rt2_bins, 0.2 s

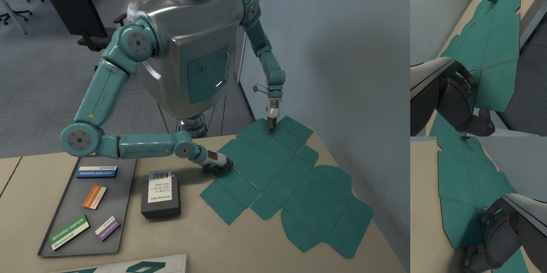R 382 -170 779, 15 -1 -99, 61 79 8, 31, tips 15 15 107, 16 78 107, 6 44 74. L 367 189 778, 15 2 -99, -68 73 -9, 30, tips 15 -16 107, 16 -78 108, 6 -44 74. Base. Camera 622 -446 1464, -47 41 -78, 66 75 0

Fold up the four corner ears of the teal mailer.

0 127 128 129 128 128 128 176 128 128 128 128 128 128 128 128 128 128 128 129 128 129 128 177 128 128 128 128 128 128 128 128 128 128 128 128
